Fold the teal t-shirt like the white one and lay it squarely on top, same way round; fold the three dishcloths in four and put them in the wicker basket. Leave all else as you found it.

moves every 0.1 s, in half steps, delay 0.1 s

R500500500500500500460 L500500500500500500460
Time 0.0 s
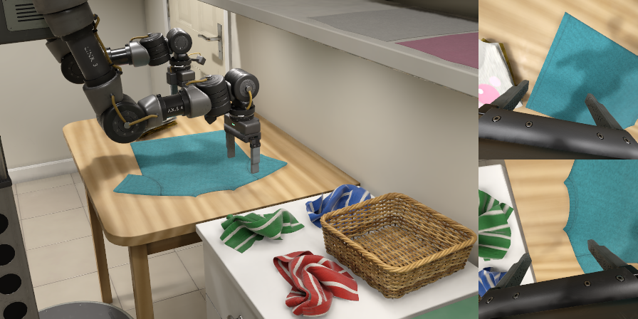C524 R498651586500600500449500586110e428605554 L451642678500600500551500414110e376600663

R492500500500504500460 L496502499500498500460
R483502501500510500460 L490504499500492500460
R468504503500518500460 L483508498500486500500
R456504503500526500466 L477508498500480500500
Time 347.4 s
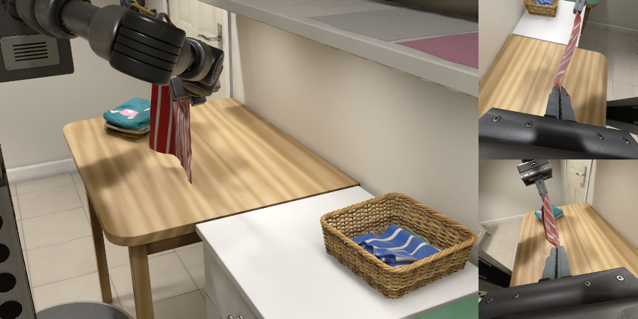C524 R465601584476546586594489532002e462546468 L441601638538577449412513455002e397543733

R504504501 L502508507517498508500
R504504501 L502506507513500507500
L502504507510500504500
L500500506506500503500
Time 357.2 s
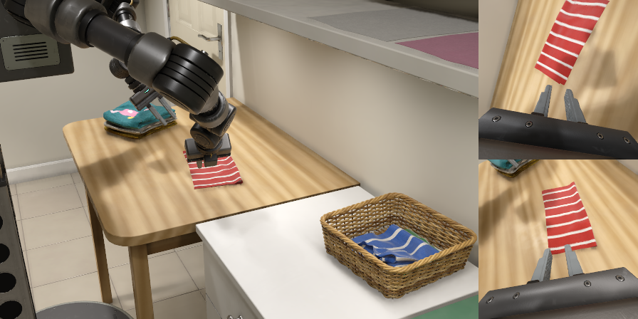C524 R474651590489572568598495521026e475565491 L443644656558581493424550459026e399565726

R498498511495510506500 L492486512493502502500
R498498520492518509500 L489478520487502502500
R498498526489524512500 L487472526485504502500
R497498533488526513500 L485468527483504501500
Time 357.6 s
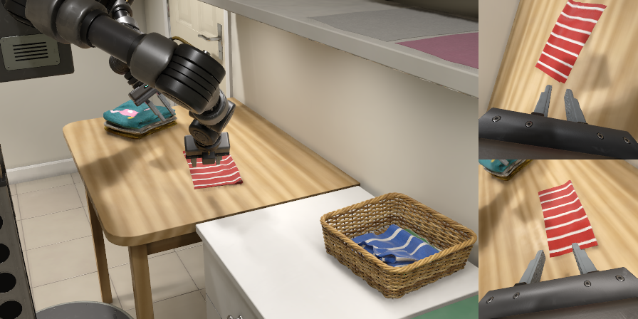C524 R474651593491575566599500513053e476566493 L441641659557581488423547457026e394563730

R496496534488528513500 L485466527482504499500
R497498535486528515500 L485466525479506499500
R497498535486530515500 L485466525479506499500
R496500540485530513500 L488468524482504499500
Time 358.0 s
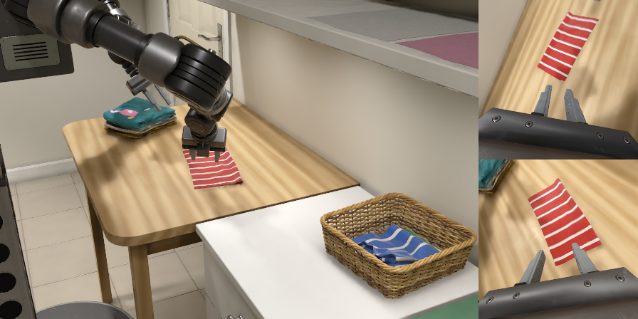C524 R473651599495579561599511493053e479567500 L438635664556579475422541454026e380559739

R496500540486530512500 L488472524486504501500
R496500543488532510500 L490474523489504500500
R496502543488532508500 L489474520489504500500
R495502544488532508500 L489476520490502499500
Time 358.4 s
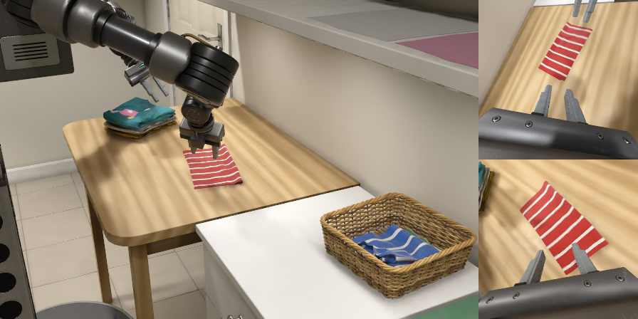C524 R472651608501584554594517471053e482569511 L436629669555576466420536452026e368554745

R495502544488532508500 L489476520493502499500
R495504547486534509500e514498587 L491478519493502499500
R493504548488534508500 L492478517492502500500
R495504550488534508500 L493478516492502500500e473478508
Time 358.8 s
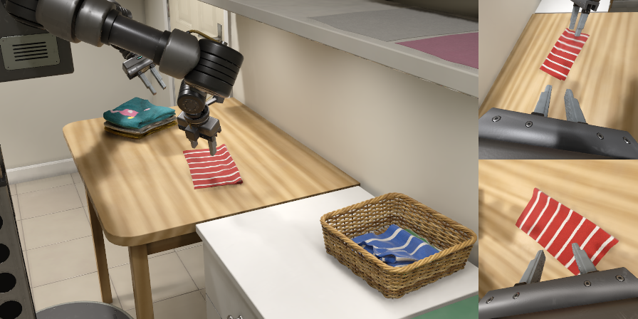C524 R471652617507589545584519449053e485570526 L434624673555574461420534451026e360550747

R495506550488532508500 L495478514494502500500
R496506551487534505500 L495478512
R498508552487534502500 L495478512499500499500
R498510555489534500500 L495478512
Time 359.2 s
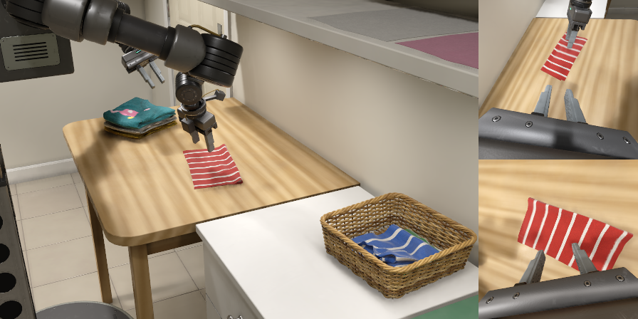C524 R470653627513593535569517430053e485570545 L433620676555573458419532451026e356547748

R498510555489534500500 L493478513
R496512557489534500500 L493476510
R496514557489534500500 L495478509500498500500
R498516558489534500500 L496478507
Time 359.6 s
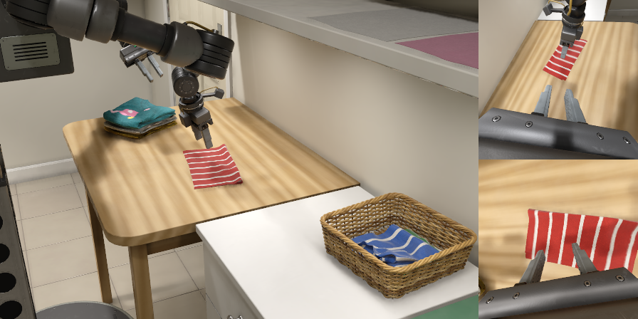C524 R470655638519595524551511415053e481571564 L432615678555572458420533450026e352544749

R499516559489534500500 L496478507
R499516557490532499500 L497480506
R499516554492530500500 L497482506
R497514544493524502500 L499486504
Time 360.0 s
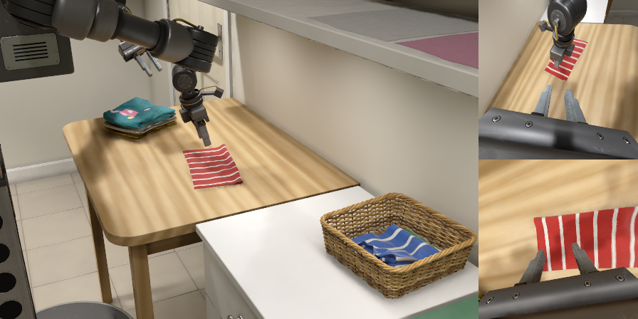C524 R469659650523597512530505405053e471573583 L431611680556572459420533450026e349541749

R500510533494518500500 L499488501
R501504517
hold
hold
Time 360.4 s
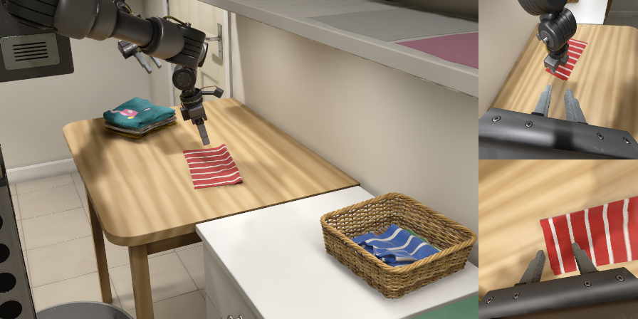C524 R469661655523597506520502402053e463572595 L431609680556572459420533450026e348540750

R500500500
hold
R499502501 L500500500
R500506503499502501500
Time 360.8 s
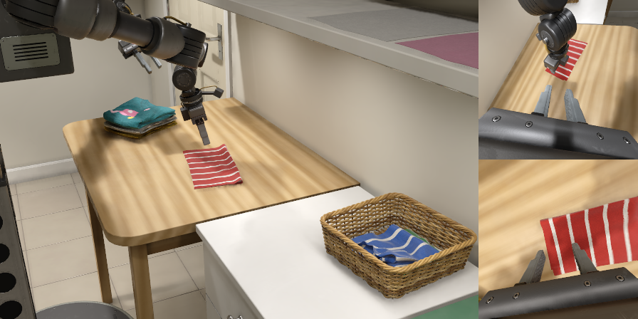C524 R469661656523597507520502402053e462572595 L431609680556572459420533450026e348540750

R500514506496502502500
R499520507494500503500
R497524509494500503500
R497526506494500503500
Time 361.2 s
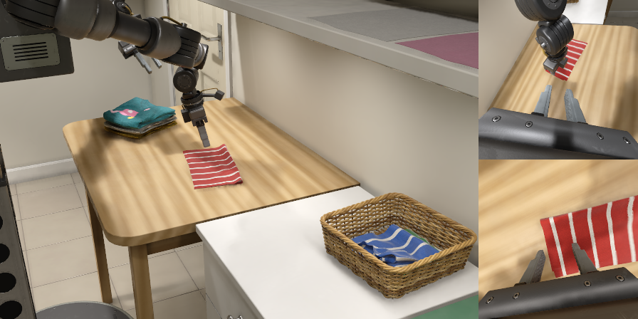C524 R469664657522598504519499402053e460573597 L431609680556572459420533450026e348540750

R499526504494502503500
R500524500496500502500
R500520500497500500500
R501518499
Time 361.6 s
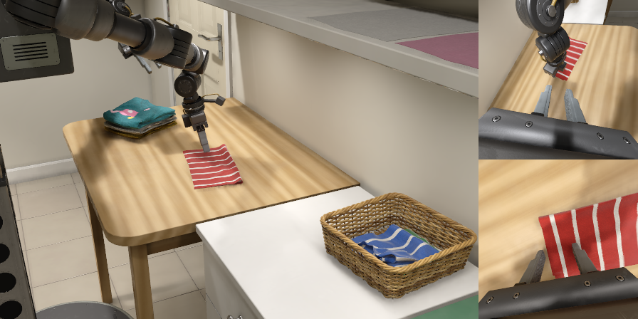C524 R469669657520598500519496402053e454575602 L431609680556572459420533450026e348540750

R500512500
hold
hold
R500502494500500500487
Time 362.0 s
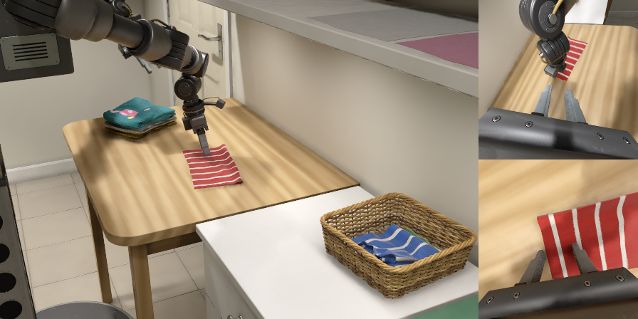C524 R469671658520598500519496402052e451576603 L431609680556572459420533450026e348540750

R501502490
hold
hold
hold
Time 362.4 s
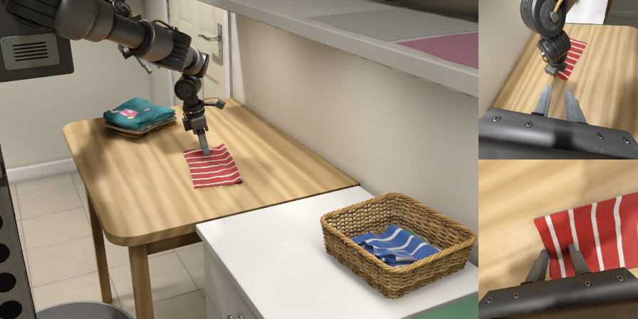C524 R469671656520598500519496402040e453576602 L431609680556572459420533450026e348540750

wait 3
R503502494500500500490
R501502490500500500490
R501502490500500500490
R501502496500500500490
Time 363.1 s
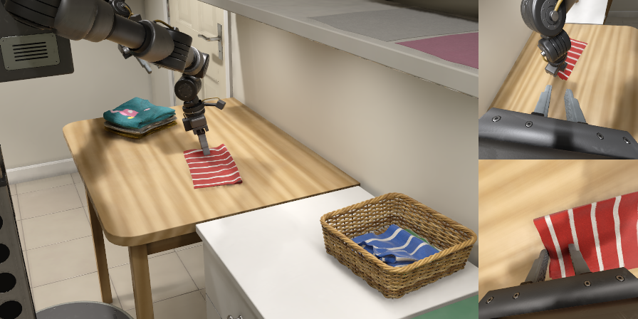C524 R469671656520598500519496402037e454576601 L431609680556572459420533450026e348540750

R500502500
R500502500500500500497
hold
hold
